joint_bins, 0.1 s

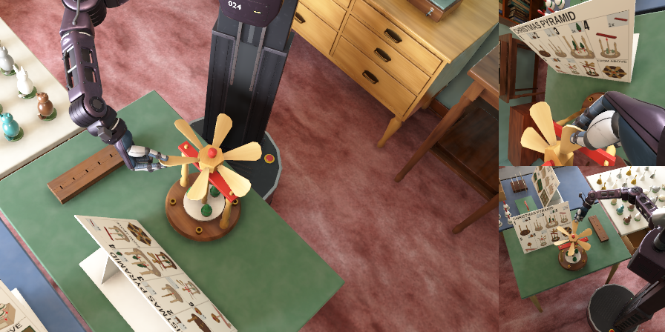R joints 78 40 -94 71 136 -53 68, 557 -63 311, -27 95 -13, 46 0 -89, 2, tips 12 31 106, 20 44 106, 5 45 106, -8 35 50, -18 34 46. Torso joints 811. Base. Camera 1077 161 1284, -51 -2 -86, -27 95 14

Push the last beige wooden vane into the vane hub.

127 128 128 127 128 128 127 9 128 127 128 128 129 128 128 130 128 128 128 128 128 128 128 128 128 128 128
